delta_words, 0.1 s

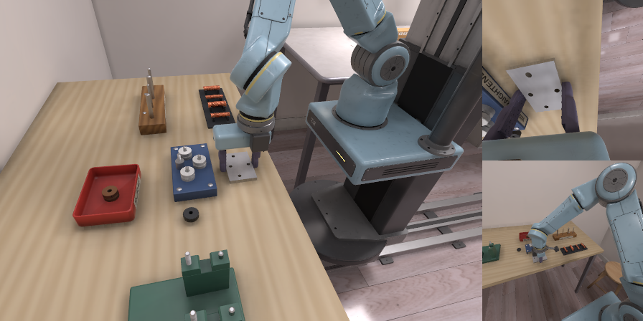R 37 370 438, -1 100 0, 97 1 23, 55. Base. Camera 384, 2 64 77, 100 -4 0

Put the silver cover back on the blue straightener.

R up 4 close 10
